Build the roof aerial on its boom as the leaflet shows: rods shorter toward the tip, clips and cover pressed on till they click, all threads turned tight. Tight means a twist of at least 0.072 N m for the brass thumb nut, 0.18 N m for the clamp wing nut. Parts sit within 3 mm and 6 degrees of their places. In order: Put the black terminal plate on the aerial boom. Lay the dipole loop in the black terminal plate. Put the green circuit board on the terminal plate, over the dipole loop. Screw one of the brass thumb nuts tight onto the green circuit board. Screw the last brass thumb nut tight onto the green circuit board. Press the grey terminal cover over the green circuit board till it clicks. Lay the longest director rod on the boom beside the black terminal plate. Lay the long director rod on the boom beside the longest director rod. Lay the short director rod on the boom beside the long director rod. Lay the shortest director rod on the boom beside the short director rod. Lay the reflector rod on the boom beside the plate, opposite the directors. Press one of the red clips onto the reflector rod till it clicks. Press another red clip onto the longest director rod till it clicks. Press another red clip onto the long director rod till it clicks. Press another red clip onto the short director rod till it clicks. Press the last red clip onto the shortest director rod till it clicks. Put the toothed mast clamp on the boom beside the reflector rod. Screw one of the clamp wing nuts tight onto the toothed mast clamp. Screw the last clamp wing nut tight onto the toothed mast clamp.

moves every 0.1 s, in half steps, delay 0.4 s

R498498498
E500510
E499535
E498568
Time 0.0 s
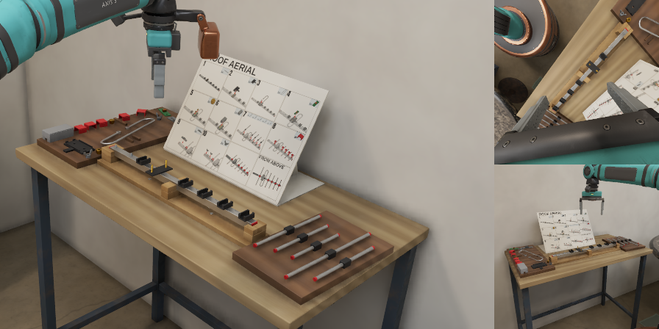C525 R456606581500600500482500598110

E497593
E497600
E497585
E498554
hold
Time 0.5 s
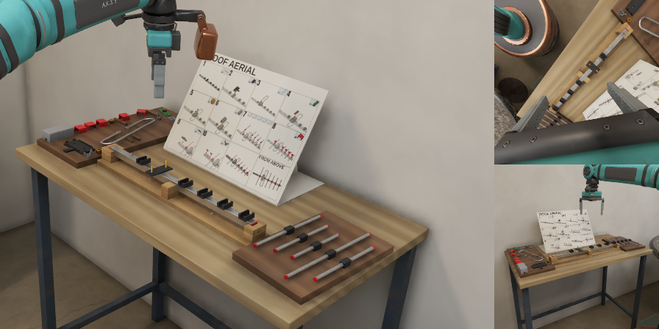C525 R456606581500600500482500598110

hold
hold
hold
hold
hold
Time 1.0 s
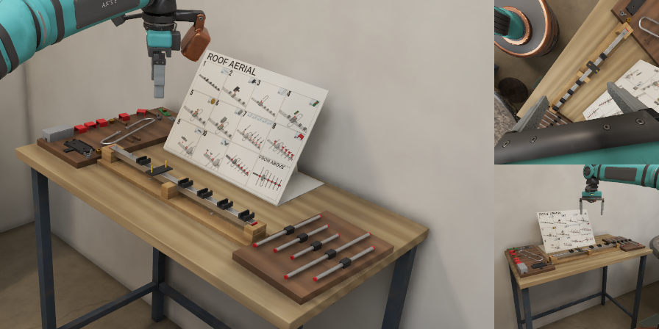C525 R456606581500600500482500598110

R482510511
R465528526
R441550544500492500500
R424564557500484500487
R412574566500474500500
R407580573502468500467
R405582576502466501500
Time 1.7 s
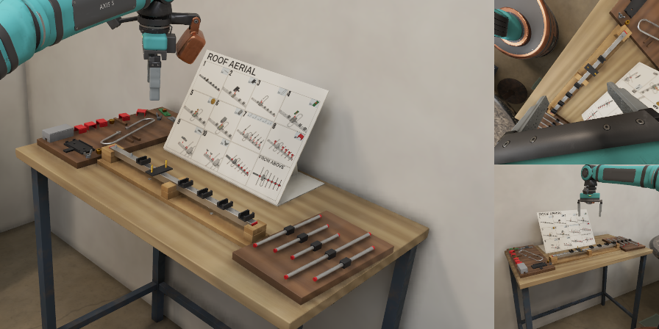C525 R453609584500600500482500598110

R403582575502466501466
R401582577502464501500
R401584576502464501480
R402584577502464501500
R402584576502464501500
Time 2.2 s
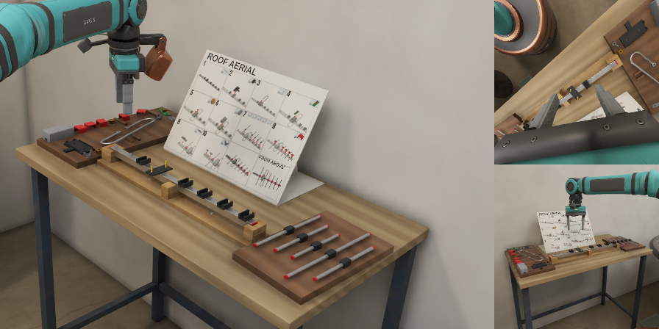C525 R433627600500600500461501592059

R404584577502464501500
R404582575502466501500
R411578571502472501500
R420568562501480501500
R439554546
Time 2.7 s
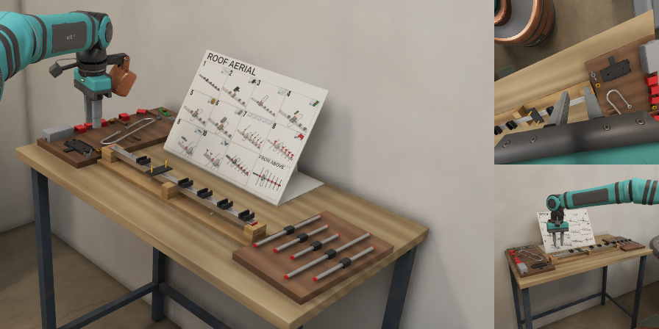C525 R411647618501600500437501577028

R457538530
R478520517
R490506506
hold
hold
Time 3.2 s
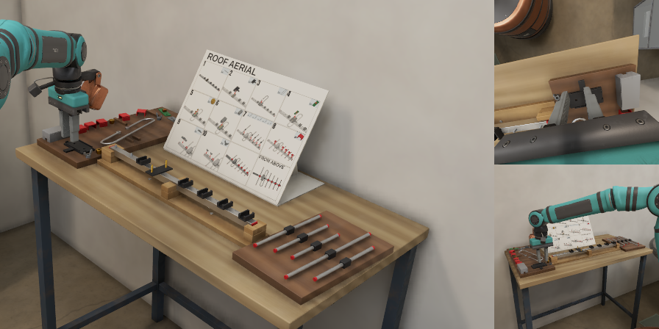C525 R393663633500600500424501565028

hold
hold
hold
R497496497
hold
hold
R499496496
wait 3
R502500499
